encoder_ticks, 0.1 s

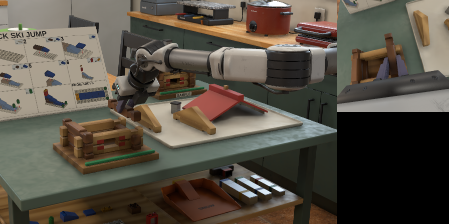R joints -92 93 94 95 74 47 20, 760 339 121, 63 -19 -76, -29 -96 0, 21. Torso joints 637. Base. Camera -302 1371 545, 63 -72 -28, -75 -66 2
996,3107,3116,3129,2892,2578,2273,21,637,0,0,2048

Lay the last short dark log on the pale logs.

997,3102,3126,3131,2903,2568,2267,0,637,0,0,2048
